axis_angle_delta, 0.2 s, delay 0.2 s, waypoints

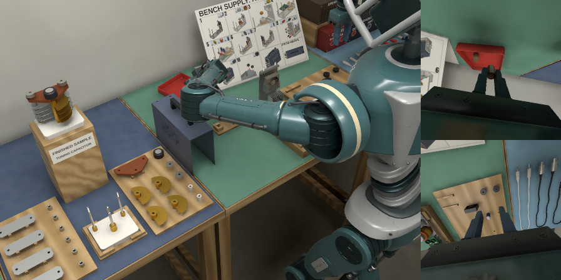R 494 -333 157, 0 0 -100, 0 -100 0, 35. L 675 183 69, 71 1 -71, -1 100 1, 16. Base. Camera -459 839 1001, 63 -40 -67, -57 -82 -4

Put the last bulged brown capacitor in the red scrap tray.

right position: 0.0 0.0 0.0; rotation: -0.34 0.36 0.87 0.9
left position: 4.2 0.1 -4.0; rotation: -0.11 -0.99 0.00 2.9; gripper: 0.0
base: -0.1 0.0 0.0
